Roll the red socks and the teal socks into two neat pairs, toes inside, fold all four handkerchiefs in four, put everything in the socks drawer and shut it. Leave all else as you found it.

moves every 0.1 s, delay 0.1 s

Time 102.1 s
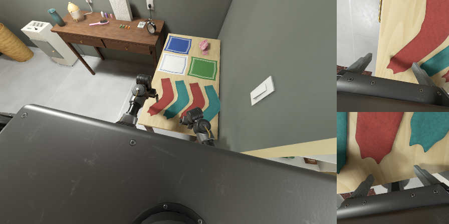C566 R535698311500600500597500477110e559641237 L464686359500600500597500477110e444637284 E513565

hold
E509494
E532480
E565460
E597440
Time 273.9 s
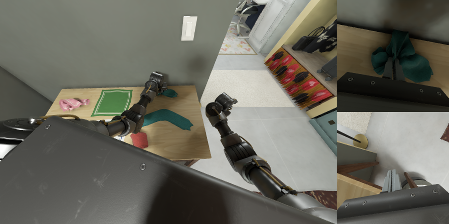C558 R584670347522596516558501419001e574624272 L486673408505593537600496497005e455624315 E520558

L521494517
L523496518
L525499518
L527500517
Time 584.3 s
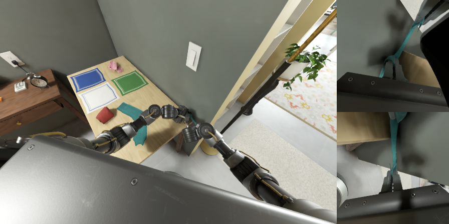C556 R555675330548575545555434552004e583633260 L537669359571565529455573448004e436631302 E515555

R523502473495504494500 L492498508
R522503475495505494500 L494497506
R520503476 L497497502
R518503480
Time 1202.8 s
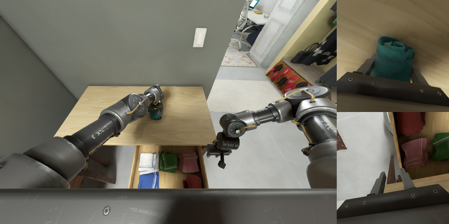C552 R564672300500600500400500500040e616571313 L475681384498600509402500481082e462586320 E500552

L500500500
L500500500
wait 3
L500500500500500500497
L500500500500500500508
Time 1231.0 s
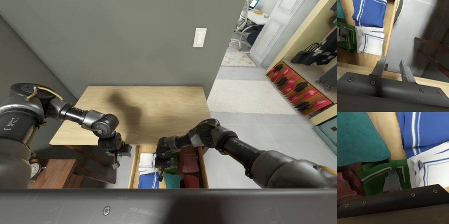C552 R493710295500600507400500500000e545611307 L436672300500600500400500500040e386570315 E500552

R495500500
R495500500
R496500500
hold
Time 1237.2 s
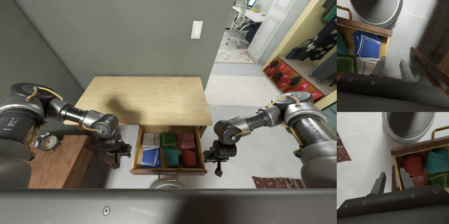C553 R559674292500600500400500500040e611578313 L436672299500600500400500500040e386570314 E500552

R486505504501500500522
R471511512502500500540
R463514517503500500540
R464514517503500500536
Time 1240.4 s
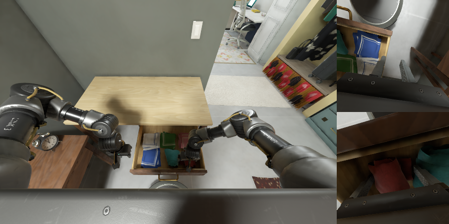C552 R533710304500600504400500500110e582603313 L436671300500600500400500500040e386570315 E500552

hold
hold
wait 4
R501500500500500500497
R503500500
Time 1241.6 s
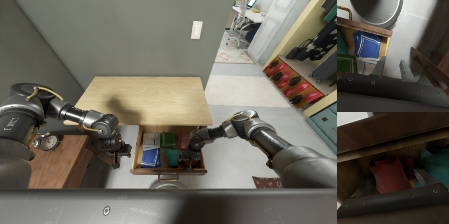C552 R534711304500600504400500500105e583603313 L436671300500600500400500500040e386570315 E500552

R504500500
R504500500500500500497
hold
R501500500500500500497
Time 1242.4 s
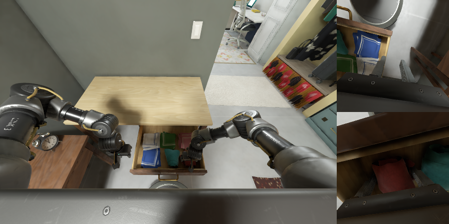C552 R536711304500600504400500500093e585603313 L436671300500600500400500500040e386570315 E500552

hold
R500500500500500500497
hold
R500500500500500500497
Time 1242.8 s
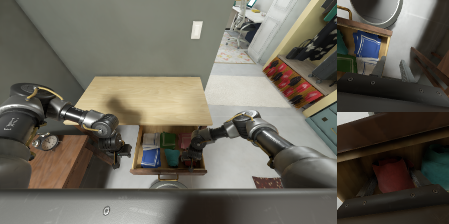C552 R536711304500600504400500500087e585603313 L436671300500600500400500500040e386570315 E500552

hold
R500500500500500500497
hold
R500500500500500500497
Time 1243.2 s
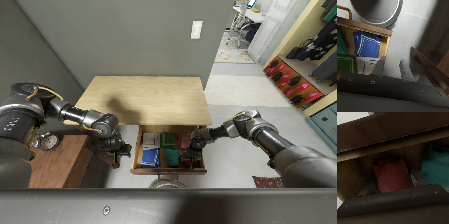C552 R536711304500600503400500500081e585603313 L436671300500600500400500500040e386570315 E500552

hold
R500500500500500500497
hold
R500500500500500500497
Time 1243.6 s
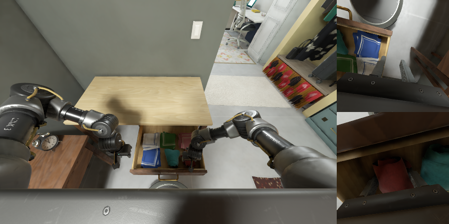C552 R536711304500600503400500500075e585603313 L436671300500600500400500500040e386570315 E500552

hold
R500500500500500500497
hold
R500500500500500500497
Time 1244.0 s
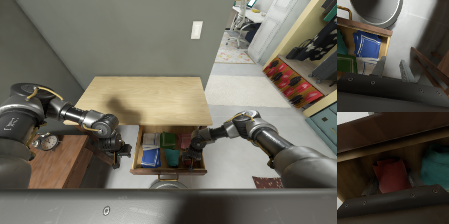C552 R536711304500600503400500500069e585603313 L436671300500600500400500500040e386570315 E500552

hold
R500500500501500500497
hold
R500500499500500500497
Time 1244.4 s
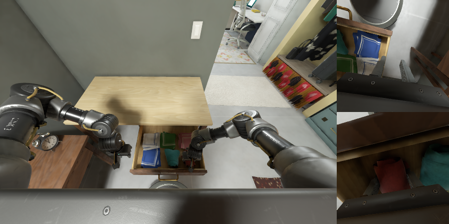C552 R536711304500600504400500500063e585603312 L436671300500600500400500500040e386570315 E500552

hold
hold
R500500500500500500497
hold
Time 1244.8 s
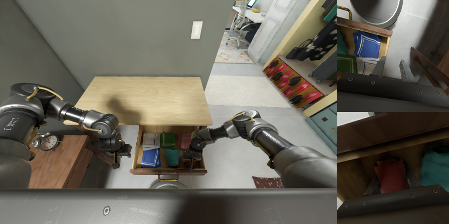C552 R536711304500600504400500500058e585603312 L436671300500600500400500500040e386570315 E500552

R500500500500500500497
hold
R500500500500500500497
hold
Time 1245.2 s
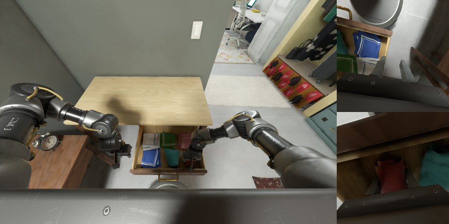C552 R536711304500600504400500500052e585603313 L436671300500600500400500500040e386570315 E500552

R500500500500500500497
hold
R500500500500500500497
hold
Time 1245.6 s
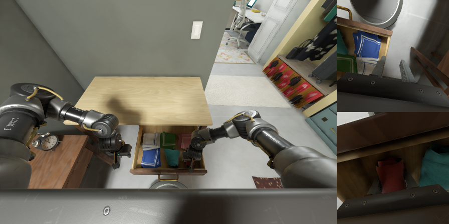C552 R536711304500600504400500500046e585603313 L436671300500600500400500500040e386570315 E500552

R500500500500500500497
hold
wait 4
R500499500500500501497
R500498500500500501508
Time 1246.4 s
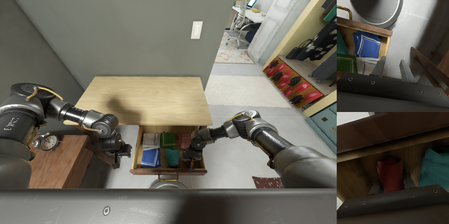C552 R536711304500600504400500500044e585603313 L436671300500600500400500500040e386570315 E500552

R500497500
R500497500500500500508
R500496500500500500508
R500496501500501499500
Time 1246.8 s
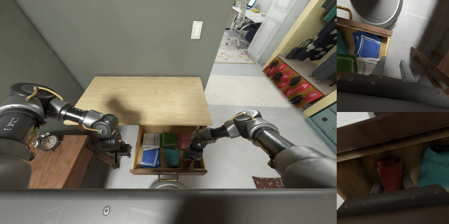C552 R536710304500600504400500500042e586602313 L436671300500600500400500500040e386570315 E500552

R502496501500501495497
R503496500500500491500e477497507
R503495500500499489497
R503494500500500488500
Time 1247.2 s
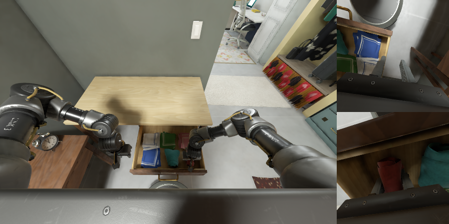C552 R536708305506600504400506500037e581602314 L436671300500600500400500500040e385570315 E500552

R504494500500500488497
R504495501500500488500
R505497501500500488497
R505499500500500489500
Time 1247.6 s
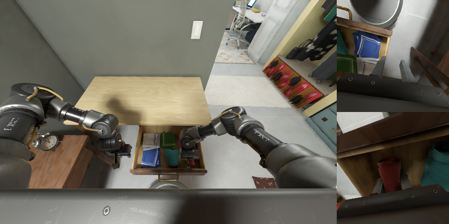C552 R538706305524597504403524500030e567602316 L436672300500600500400500500040e386570315 E500552

R505500500500500489500
R505500500500500488500e468501498
R505500499500500488500e465498498
R504500500500500489500e470500496
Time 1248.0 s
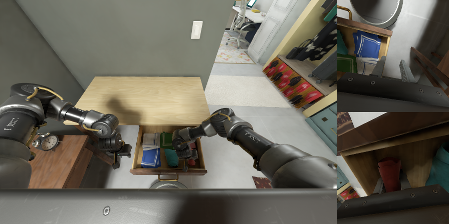C552 R540706305540592504408540500030e555603315 L436672300500600500400500500040e386570315 E500552

R503501500500500493500
R503503500
R503504500
R502504500
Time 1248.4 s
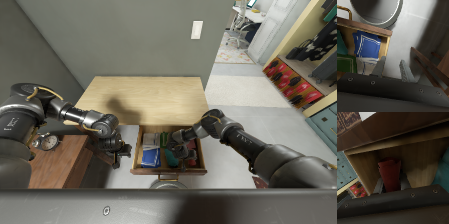C552 R542707305547588504412547500030e551604314 L436672300500600500400500500040e386570315 E500552

hold
hold
hold
hold
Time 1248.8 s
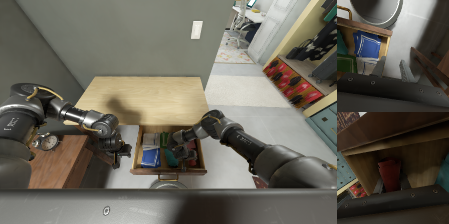C552 R542707305547588504412547500030e551604313 L436672300500600500400500500040e386570315 E500552

R500499500500500502513
R498498500500500504523
R497498500500500506500
R496499500500500507527
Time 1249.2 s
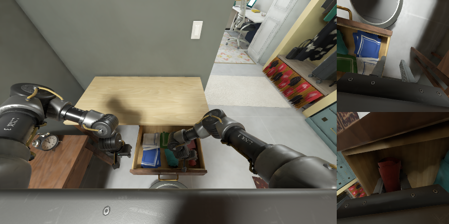C552 R542707305544590504410544500043e554603315 L436672300500600500400500500040e386570315 E500552

R497500500500500507500
R496500500500500507510
R496500500500500507500
R496500500500500507510
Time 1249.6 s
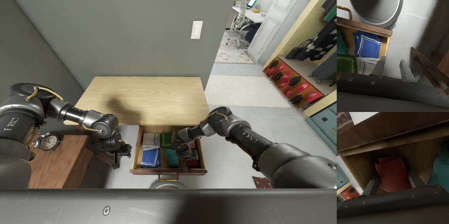C552 R540707305534594504406534500073e560601316 L436672300500600500400500500040e386570315 E500552

R496501500500500508500
R495500499500500508506
R496496500500500507500
R496491500500500506506
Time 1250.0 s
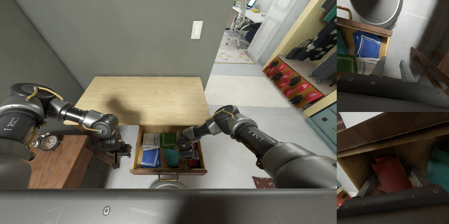C552 R538707305524597504403524500089e567600317 L436672300500600500400500500040e386570315 E500552

R496489500500500506500
R496489500500500506500
R497486499500500507500
R498482498500500507500
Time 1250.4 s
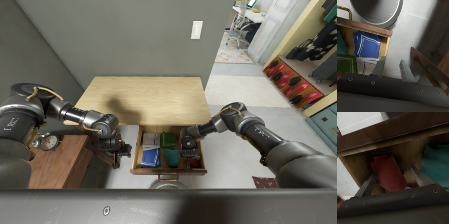C552 R537702305516599504401516500095e574596319 L436672300500600500400500500040e386570315 E500552

R498481497499500507500
R498481497499500507500
R498480498500500507500
R498481498500500507500
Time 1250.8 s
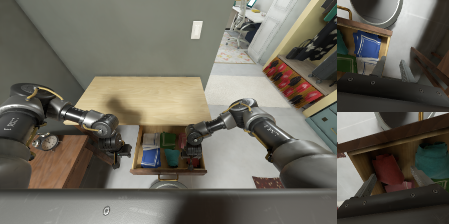C552 R536694304505600504400505500095e582591320 L436672300500600500400500500040e386570315 E500552

R499489498
hold
hold
R500500500
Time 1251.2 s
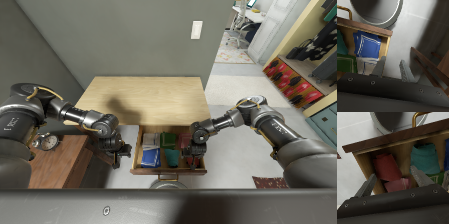C552 R535690304500600504400500500095e585589320 L436672300500600500400500500040e385570315 E500552

hold
hold
R494490491501500501494e492495504
R488480482501500501486
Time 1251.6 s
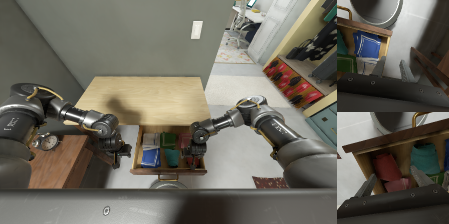C552 R534689302500600504400500500089e584588321 L436672300500600500400500500040e385570315 E500552

R485476477501500500500
R484478477501500499490
R479486474502500499500
R475495471503500500490
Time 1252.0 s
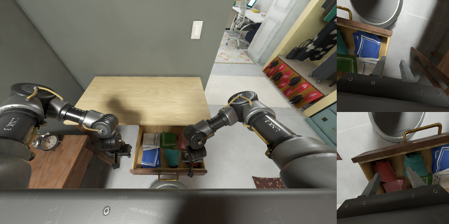C552 R527680292500600506400500500071e571587324 L436672300500600500400500500040e386570315 E500552

R473500470503500500500e438503498
R472500469503500500490e432500494
R472500470503500499500e434504488
R472502471503500500495e439505483
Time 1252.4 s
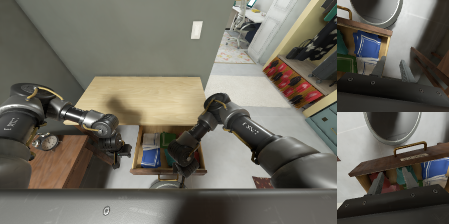C552 R516680280500599511400500500051e545589321 L437672300500600500400500500040e386570315 E500552

R475508482503500500500e455506483
R478516493503500500495e474510486
R480520498
R481520499502500500500
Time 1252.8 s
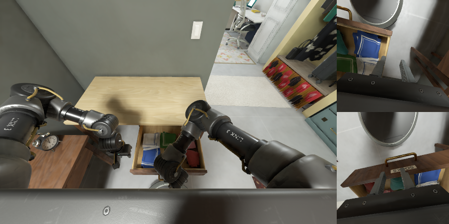C552 R506686275500599515400500500041e531593314 L436672300500600500400500500040e386570315 E500552

R487518501502500500500
R493517502e505517492
R497516503501500500500e513520493
R499515503e511517494
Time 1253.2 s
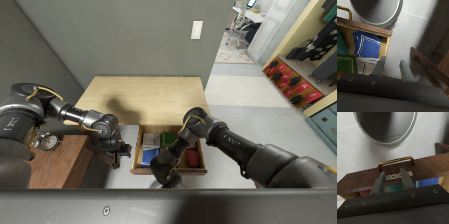C552 R502693276500599517400500500041e532600311 L437671300500600500400500500040e386570315 E500552

R500509502501500500500e505509496
hold
hold
hold
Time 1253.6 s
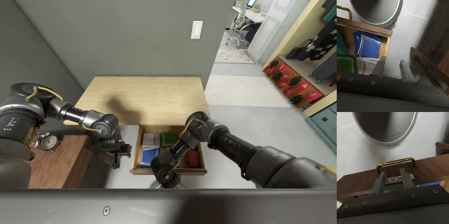C552 R501695276501598518400501500041e533602310 L436671300500600500400500500040e386570315 E500552

hold
R501500503
R500500505
R500500506
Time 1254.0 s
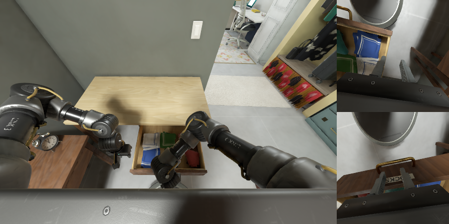C552 R501695277501598518400500500041e534602310 L436671300500600500400500500040e386570315 E500552

R500500506
R500500506
R500500505501500500500
R500500506
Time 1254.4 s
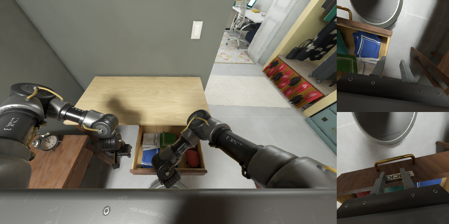C552 R501695279501598518400500501041e535601311 L436671300500600500400500500040e386570315 E500552

R500500507502500500500
R500500510
R500500512503499500500
R500499513503499501500
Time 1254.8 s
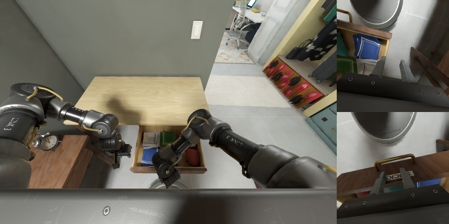C552 R501695283501598520400501500041e535600312 L436671300500600500400500500040e386570315 E500552

R500499513503500501500e507501502
R500500516503500500500e511505501
R501500519504500500500e510503501
R500500520504500500500
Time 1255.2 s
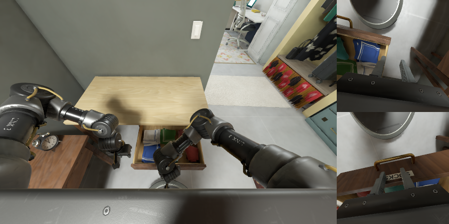C552 R501695288500597524400500500041e538601312 L436671300500600500400500500040e386570316 E500552

R500500520504500500500
R500500519503500500500
R500500519503500500500
R500500520504499500500
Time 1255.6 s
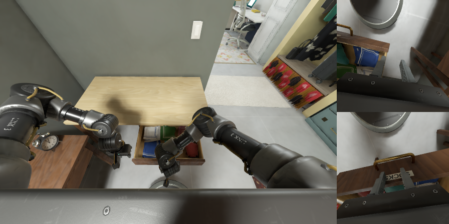C552 R501696296500596528400500501041e540600314 L436672300500600500400500500040e386570315 E500552

R500500519504499500500
R500500519504500500500e507500502
R500500519504500500500e511505500
R500500515e509504500
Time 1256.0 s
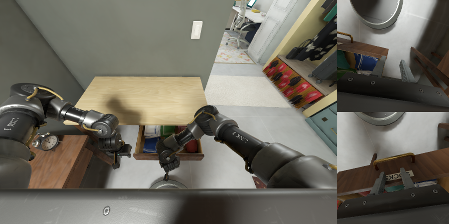C552 R501696305500594534400500500041e544599315 L436672300500600500400500500040e386570315 E500552

R500500511502500500500
R500500510
R500500509
R500500506501500500500
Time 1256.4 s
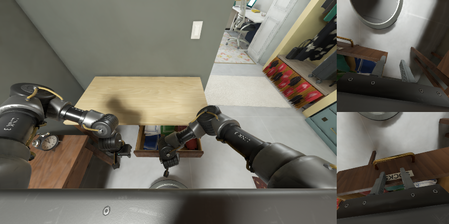C552 R501696309500594535400500501041e545599316 L436671300500600500400500500040e386570316 E500552

hold
hold
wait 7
R500500505501499500500
R500500511502499500500
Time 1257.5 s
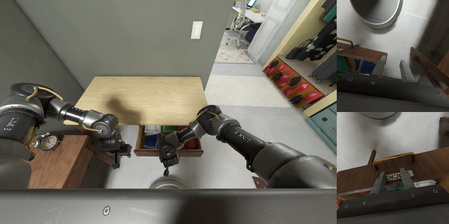C552 R501696309500593536400500501041e545599316 L436671300500600500400500500040e386570315 E500552

R500500517504500500500e506501501
R500500519504500500500e510505499
R500499520504500500500
R500499521505500500500
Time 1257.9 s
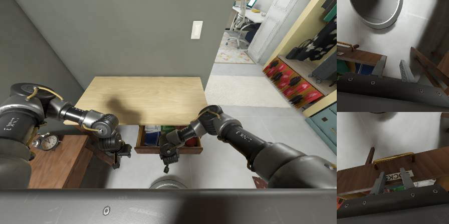C552 R501696316500592540400500500041e548600316 L436672300500600500400500500040e386570315 E500552

R500500520505500500500
R500500520504500500500
R500500521504500500500
R501500521505500500500
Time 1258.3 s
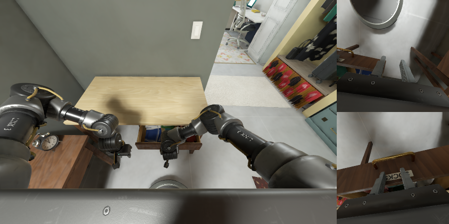C552 R502696324501589546400500501041e548598317 L436672300500600500400500500040e386570316 E500552

R500500520505499500500
R500500520505499500500
R500500520504500500500e504499501
R500499521504500500500e507503500
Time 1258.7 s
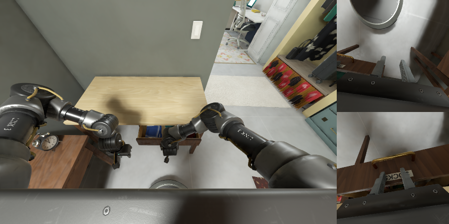C552 R502696333500586552400500500041e549597318 L436672300500600500400500500040e386570315 E500552

R500499520504500500500
R500500520505500500500
R500500520505500500500
R500500520505500500500
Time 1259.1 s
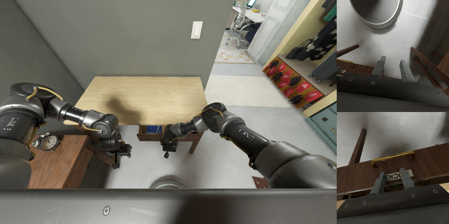C552 R501696341501582557400501500041e549597318 L436671300500600500400500500040e386570315 E500552

R500499520504500501500e502500500
R500499519504499501500e506502500
R500500516504499500500e504501500
R500500513
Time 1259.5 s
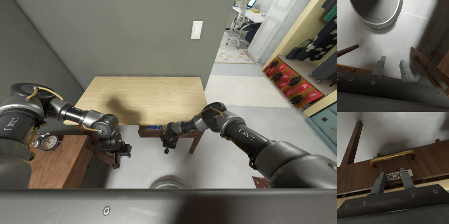C552 R501696349500579561400500500041e550597318 L436671300500600500400500500040e386570315 E500552

R500500511502500500500
R500499511
R500499511502500500500
R500499511e501502499
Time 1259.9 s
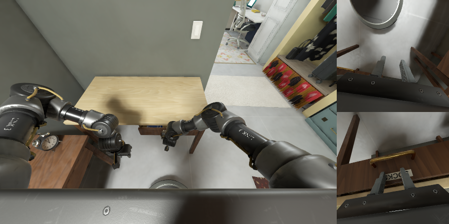C552 R502696354500577563400500500041e550597318 L436672300500600500400500500040e386570315 E500552

R500500510e504503499
R500500508e504503499
R500500506
R501500505
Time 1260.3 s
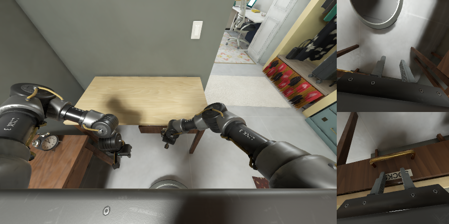C552 R501696357500577564400500500041e551598318 L436671300500600500400500500040e386570315 E500552

R500500504
hold
hold
hold
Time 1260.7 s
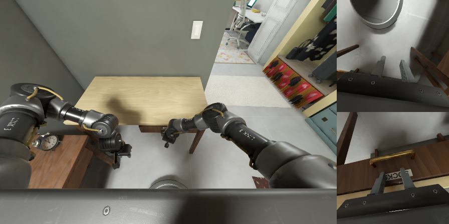C552 R502696358500577564400500500041e551598318 L436672300500600500400500500040e386570315 E500552

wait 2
R500500503501500500500
R500500506
R500500507502500500500
R500500507
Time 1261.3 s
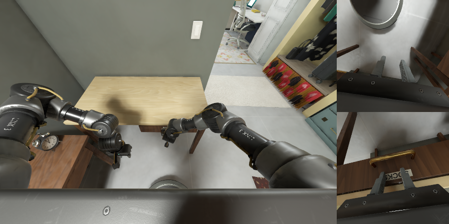C552 R501696360500576565400500501041e550598318 L436672300500600500400500500040e386570316 E500552

R500500506
R500500505501500500500
R500500504502500500500
R500500503
